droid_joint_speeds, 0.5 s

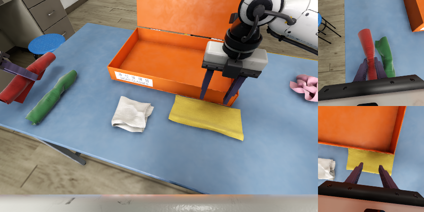R joints 82 42 -74 108 -93 102 83, 431 -173 98, 0 0 -100, -29 -96 0, 61. L joints 103 75 -109 86 -83 61 -7, 545 475 81, 39 -12 -91, -26 -96 1, 26. Torso joints 303. Base. Head 0 55. Camera 142 0 461, 57 0 -82, 0 -100 0

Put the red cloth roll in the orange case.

[0.00, 0.00, 0.00, 0.00, 0.00, 0.00, 0.00, 0.53, 0.12, -0.11, 0.10, 0.09, -0.05, 0.19, 0.23, 0.86, 0.000, 0.000, 0.000, 0.000, 0.00, 0.00]
